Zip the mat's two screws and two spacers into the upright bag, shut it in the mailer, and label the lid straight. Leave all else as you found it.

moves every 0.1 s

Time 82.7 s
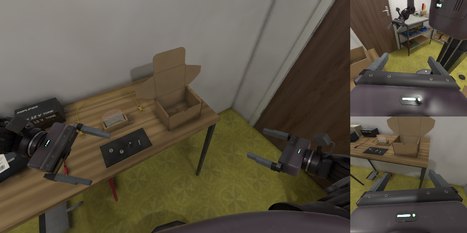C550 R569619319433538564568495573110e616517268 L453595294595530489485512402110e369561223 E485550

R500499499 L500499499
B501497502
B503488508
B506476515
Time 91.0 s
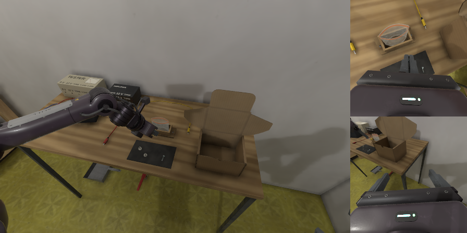C544 R602621276470538587594495534110e620519209 L479636361540585533576489436002e391571294 E513544

L503483521489489509500
L503484521489489509500
L502487520489488509500e540482532
L502492518490488509500e540477528
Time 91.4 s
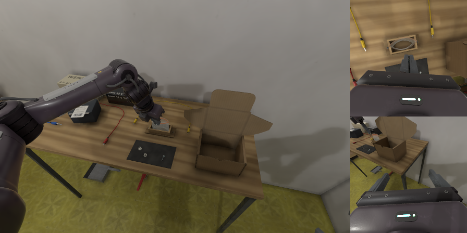C544 R602620276470538587594495534110e620519209 L480629372521595522588491454002e407566309 E513544

L501495517490489509500e542478524
L501500515489489509500e548480522
L501503515489488509500e552477518
L501505514489488509500e559473514
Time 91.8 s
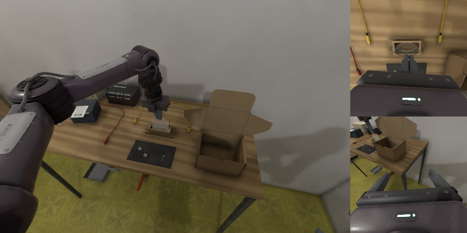C544 R602620276470538587594495534110e620519209 L481629378507599510595496469002e427556318 E513544

L500501512493491507500e549479508
L499498507498496503500
L497499500
hold
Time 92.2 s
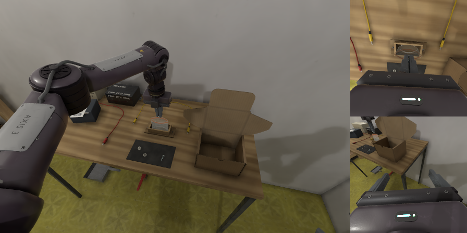C544 R601620276470538587594495534110e619518209 L481629382500600504597501477002e438550320 E513544

hold
hold
hold
hold
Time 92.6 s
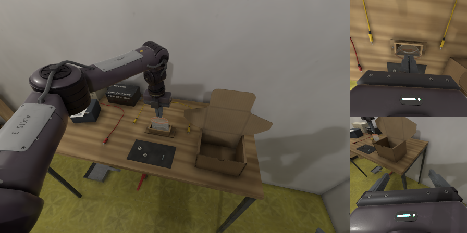C544 R602620276470538587594495534110e620518209 L482629382500600503597500477002e439550320 E513544

hold
hold
L498509498e501502501
L498518497e503503500
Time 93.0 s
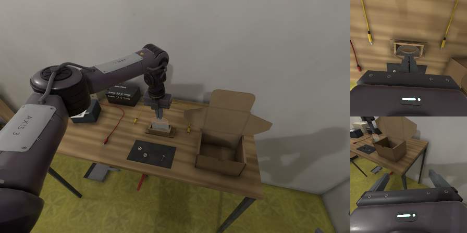C544 R602621276470538587594495534110e620519209 L481633381500600503597500477002e438552320 E513544

L499522498e504503501
L499521500e507503501
L499521500e507504502
L499520499500500500511e508506502
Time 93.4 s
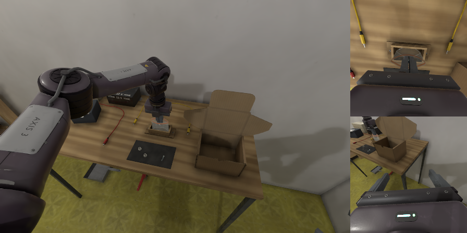C544 R602621276470538587594495534110e620519209 L481641381500600503597500477002e440553320 E513544

L499511499e506504501
hold
hold
hold
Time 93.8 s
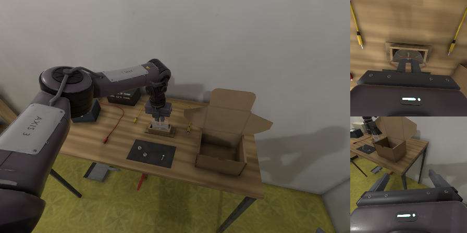C544 R602619276470538587594495534110e619518209 L481643382500600503597500477013e441552320 E513544

hold
L499498499
L499487499
L499475498e497483499
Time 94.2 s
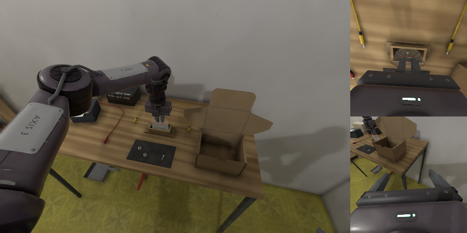C544 R602620275470538587594495534110e619518209 L481639381500600503597500477013e440551320 E513544

L498467498e498477498
L498467497501500499515e495477497
L496478490506501498500e471486494
L494489483512502496500
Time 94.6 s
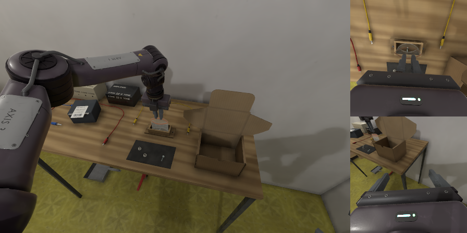C544 R601621276470538587594495534110e619519209 L480629379502599510597500476019e433543319 E513544

L492495479516503495500
L492499477516503494500
L492505475516503494500e452513480
L491510475516503494500
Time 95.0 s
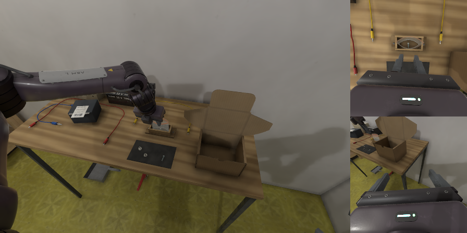C544 R602621276470538587594495534110e620519209 L478629370510594531596499472028e410545311 E513544

L490514475516504494500
L489516474516504495500
L488515474516503495500
L488515474516503494500
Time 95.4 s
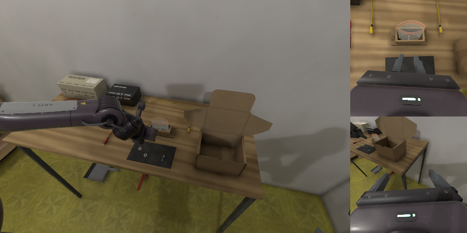C544 R602621276470538587594495534110e620519209 L473637358521581555594498466028e392552299 E513544

L488514475516503494500
L489513476516503494500
L490512477515503495500
L490511479514503495500e487517474
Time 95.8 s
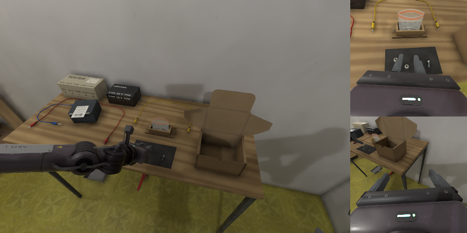C544 R602621276470538587594495534110e621519209 L469642349528567569593499463028e381559283 E513544

L490508483512502496500e492515482
L494503491508501498500
L498500498
hold
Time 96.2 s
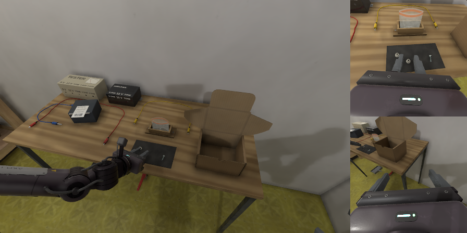C544 R602621276470538587594495534110e621519210 L466645345532557575592501461028e379563279 E513544

hold
hold
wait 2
L500498499
hold
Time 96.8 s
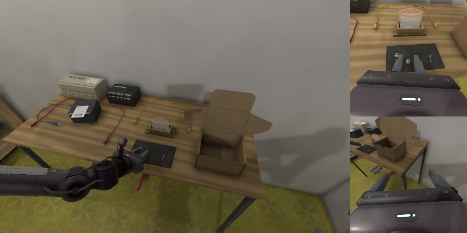C544 R602621276470538587594495534110e621519209 L466644344532557575592500461028e378563279 E513544

L499499500
hold
hold
L501506501
L502515505
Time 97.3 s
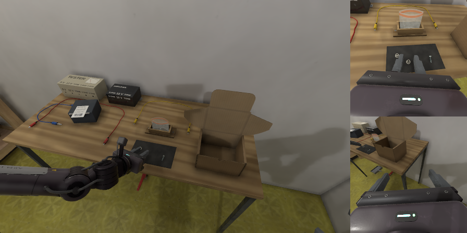C544 R602621276470538587594495534110e621519210 L466645345532557576592500461028e379564280 E513544

L502517505e507511510
L502512504
L500507500
hold
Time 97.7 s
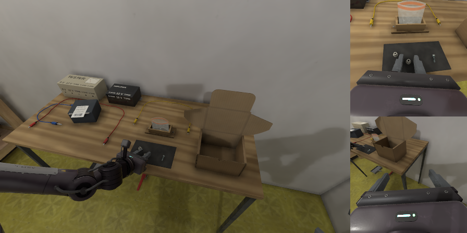C544 R602621276470538587594495534110e620519209 L467651347532557575592500461028e381567283 E513544

hold
L500499499500500500472
hold
hold
hold
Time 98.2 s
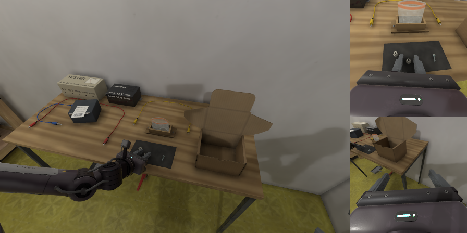C544 R602621276470538587594495534110e620519209 L467651347532557575592501461028e381567283 E513544

hold
hold
hold
hold
hold
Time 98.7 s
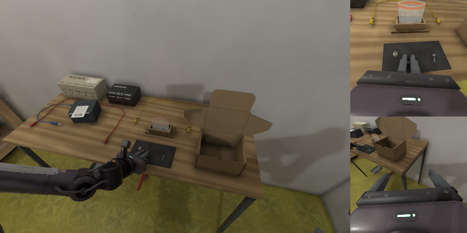C544 R602621276470538587594495534110e620519209 L467651347532557575592500461009e381567283 E513544

L500492500496499501500
L500482500490498502500
L502477504487498504500
L505480511487498504500
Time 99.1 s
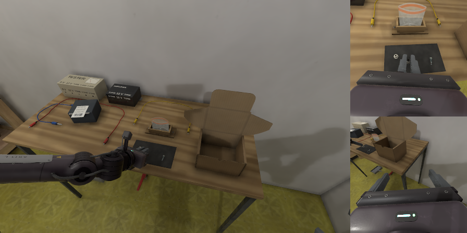C544 R602621276470538587594495534110e620519209 L468646347529565570593499462009e380563281 E513544

L507483518488498504500
L509484524486497505500e526489538
L512482528484497506500e534485546
L512480530484497507500e538484545
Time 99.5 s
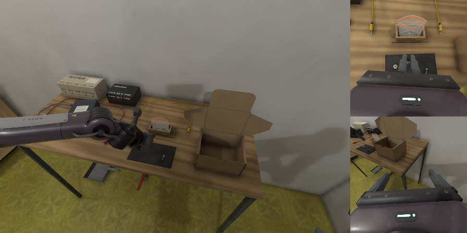C544 R602620276470538587594495534110e620519209 L473637358522581554594498466009e389558295 E513544

L513481529484496506500e542485540
L513482528484496506500e545484534
L511484527484497506500e547484531
L509491525485497505500e547487526
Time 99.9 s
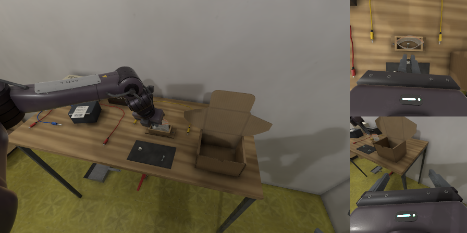C544 R602621276470538587594495534110e620519209 L478630371511593534596498472009e408551311 E513544

L506498522485497505500e549491522
L504503520484497505500e556492520
L503504519485497505500e560493516
L502502512492498503500
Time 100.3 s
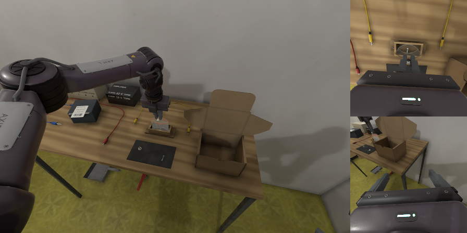C544 R602620276470538587594495534110e620519209 L481630380503599510597499476009e431547319 E513544

L500499504498499501500
hold
hold
hold
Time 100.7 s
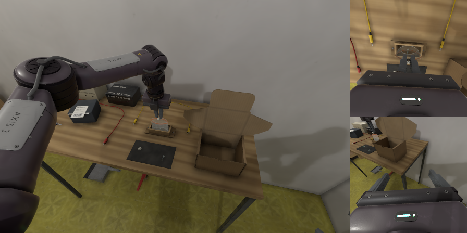C544 R602621276470538587594495534110e620519209 L481630382502600508597500477009e434547320 E513544

hold
L499501499
hold
L498500499
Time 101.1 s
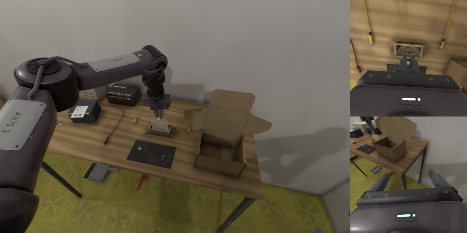C544 R602621276470538587594495534110e620519209 L481630382502600508597500477009e434547319 E513544

hold
hold
hold
L499509499
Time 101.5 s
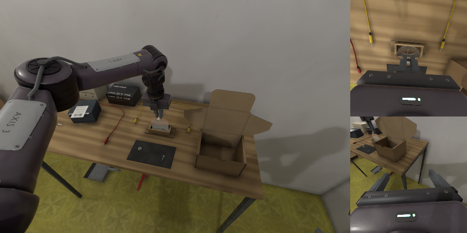C544 R602621276470538587594495534110e620519209 L481631382502600509597500477009e434547319 E513544

L499518499e506502501
L499521498
L499519499
L499521499
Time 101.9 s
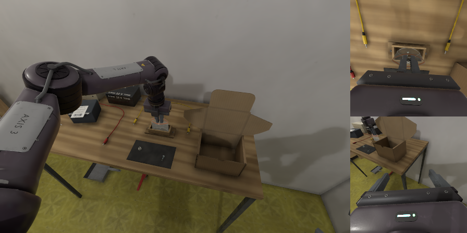C544 R602621276470538587594495534110e620519209 L481640382502600508597500477009e435549320 E513544

L499519499500500500510
L499512499500500500504
L499501499
L498487497
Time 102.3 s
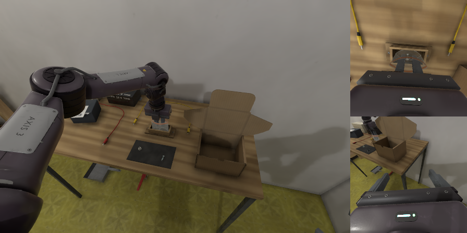C544 R602621275470538587594495534110e620519209 L481644381502600508597500477019e436552320 E513544

L498474496
L498467497
L498468497501500500515
L497478490507502498500e475484493
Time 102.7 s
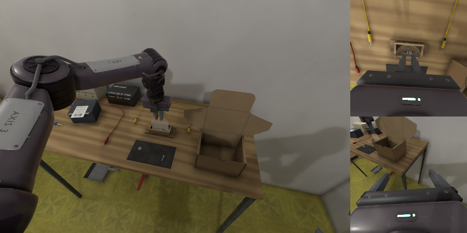C544 R602621276470538587594495534110e620519209 L481632381502600509597500477013e433546319 E513544

L495488482513503496500
L495495477515503495500
L497499476515503494500
L501507473515503494500
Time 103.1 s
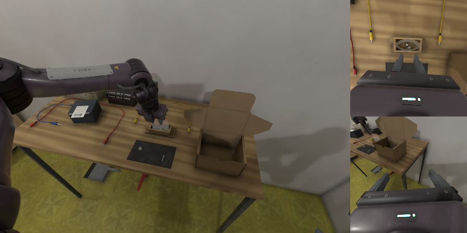C544 R602620276470538587594495534110e620519209 L480629372509595530596499473028e413543313 E513544

L504512472515503495500
L505515471515503495500
L505516471515503494500
L504516471516504495500
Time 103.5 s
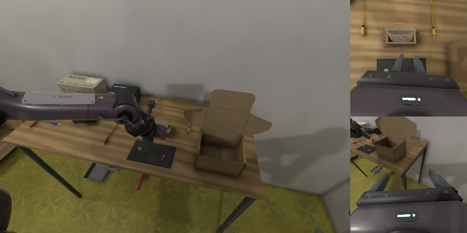C544 R602621276470538587594495534110e620519209 L482636358520583553595498468028e401549306 E513544

L504515471516504495500
L504514473514503495500e486514488
L504512475513503495500e487513489
L505510478512503495500e489516490
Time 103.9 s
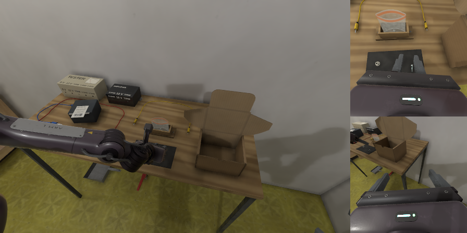C544 R602621276470538587594495534110e620519209 L484642348527570566593499463028e394556301 E513544

L503509482510502496500e495519493
L502508484509501497500e501519499
L501506485509501497500e507518504
L501503490506501498500
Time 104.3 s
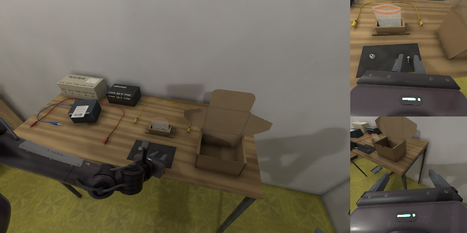C544 R602621276470538587594495534110e620519209 L486646340531560574592500461028e394564300 E513544

L500500497
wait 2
L499499500
hold
L500503501
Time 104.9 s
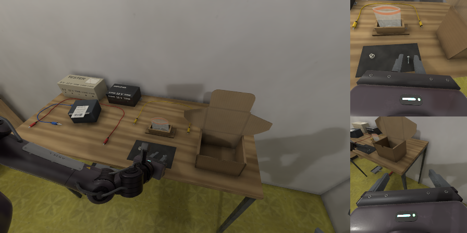C544 R602621276470538587594495534110e620519209 L485646340532558575592500461028e395565300 E513544

L502511505e504510502
L503515506e505516501
L502513504e504514500
L500508501e503509500
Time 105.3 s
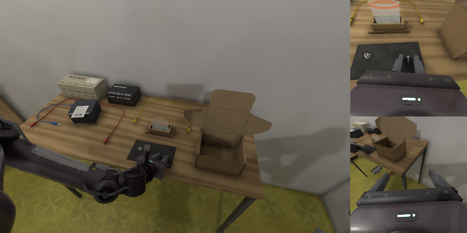C544 R602621276470538587594495534110e620519209 L487651342532558575592500461028e396570301 E513544

hold
L499500499
hold
L499500499500500500472
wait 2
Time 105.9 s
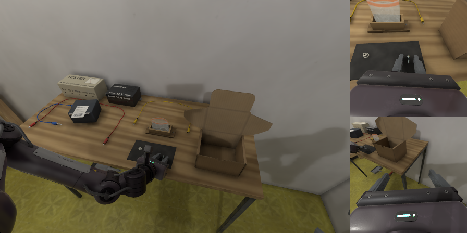C544 R602621276470538587594495534110e620519209 L487653342532558575592500461028e397571301 E513544

hold
hold
hold
hold
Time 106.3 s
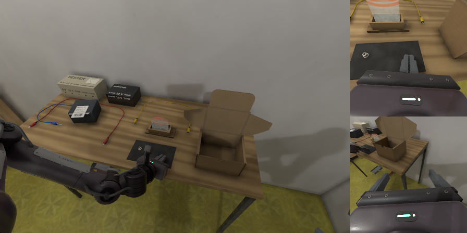C544 R602621276470538587594495534110e620519210 L487653342532558575592500461003e397571301 E513544

hold
L499497500498500500500
L499491500495499501500e488496490
L499484500492499502500e485491488
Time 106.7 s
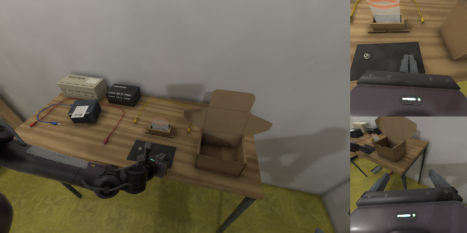C544 R602621276470538587594495534110e620519209 L487650342530562572592499462002e394570299 E513544

L498482500490499503500e490490491
L497483507490498503500
L495486513490498504500
L494488517490498504500
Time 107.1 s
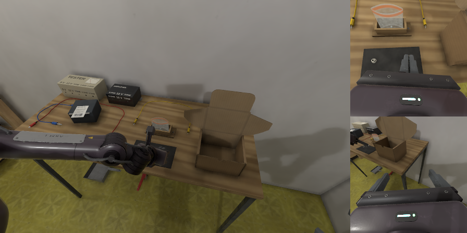C544 R602621276470538587594495534110e620519210 L486643347526573564593498464002e392566297 E513544

L492486522488498505500e515488516
L491483528485498506500e518483521
L490479533484497506500e522482521
L490478534483496506500
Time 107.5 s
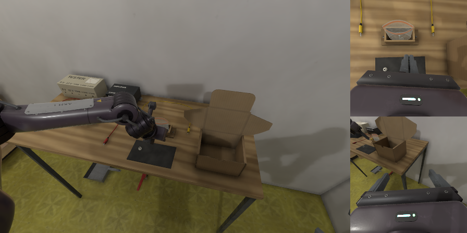C544 R602621276470538587594495534110e620519209 L482635360518587547595498468002e399560305 E513544

L491480533483496506500
L492481532484497506500
Re500499500 L495487528484497506500e540485521
L498495524483497505500e547483521
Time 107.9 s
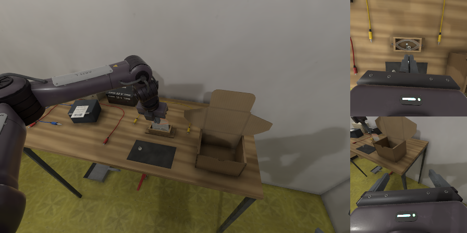C544 R602621276470539587594495534110e620519209 L480629374508597523596499473002e413553313 E513544

L500501521484497505500e553486519
L501504519485497505500e561489516
L502503514489498504500e553493510
L501499507
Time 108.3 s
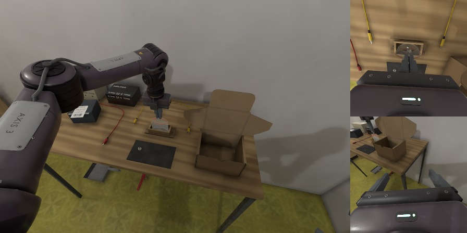C544 R602621275470538587594495534110e620519209 L481630380501600504597500477002e436548320 E513544

hold
L496499499500499500500
hold
hold
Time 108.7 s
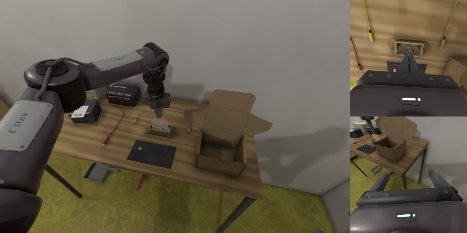C544 R602621276470538587594495534110e620519209 L481630381501600503597500478002e438548320 E513544

L499509499
L499518498e503505501
L499522499e505503501
L499521500e507504501
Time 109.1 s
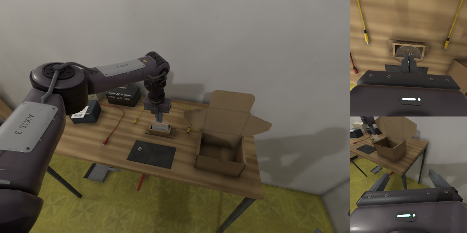C544 R602621276470538587594495534110e620519209 L481638381501600503597500478002e438549320 E513544

L499520499e507507501
L499518499500500500511
L499512499
hold
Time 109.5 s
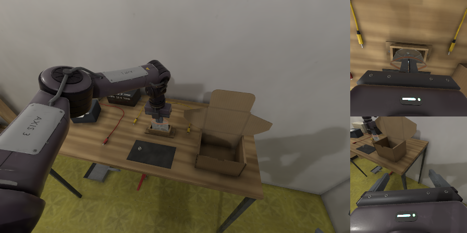C544 R602621276470538587594495534110e620519209 L481644381501600503597500478002e440552320 E513544

hold
L498497498
L498487498
L499475498
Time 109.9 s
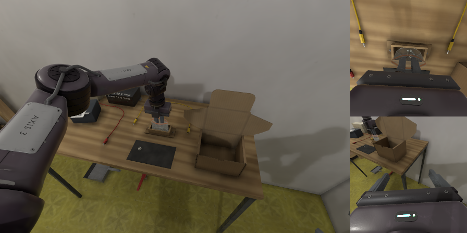C544 R602621275470538587594495534110e620519209 L481640381501600503597500478013e439551320 E513544

L499468499
L498468497501500500515e497478497
L496478490507502498500e473482494
L494489483513503496500e449494489
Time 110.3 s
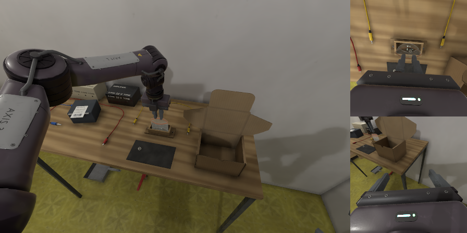C544 R601621275470538587594495534110e619519209 L480629378502599511597500476024e432542319 E513544

L491496479515503494500e445500485
L490499479516503494500e449505482
L488505480516503494500e453512480
L487510482516503494500
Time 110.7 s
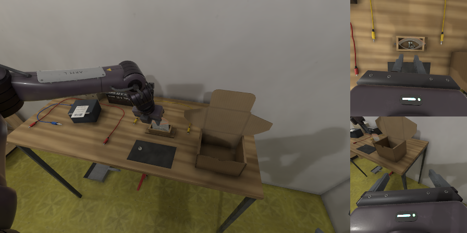C544 R602620276470538587594495534110e620519209 L477629371511594531596498472028e409545311 E513544

L484514482516503495500
L482515482517503495500
L481516482516504494500
L482515483516504494500
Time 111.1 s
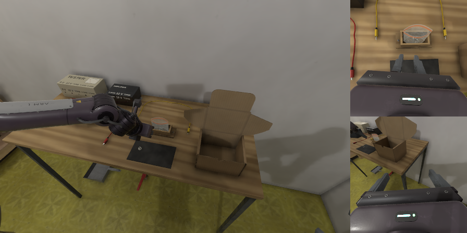C544 R602620276470538587594495534110e620519209 L469637363521581555594498466028e391552297 E513544

L482514482517503494500
L483514482517503494500
L483514482516503494500
L482512483516503495500
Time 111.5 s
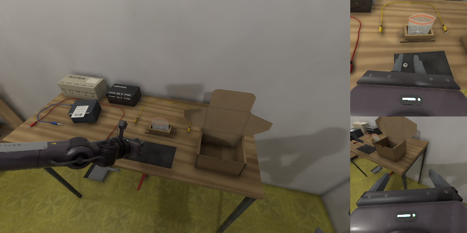C544 R602620276470538587594495534110e621519210 L461644355530563571592499462028e379559281 E513544

L487506490512502497500
L495501497e498505494
hold
hold
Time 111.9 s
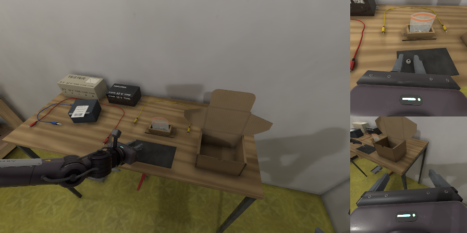C544 R602620276470538587594495534110e620519210 L459645353532557575592501461028e377561276 E513544

L502507504
L503515506e507510512
L503516504e506510510
L502511502e505504509
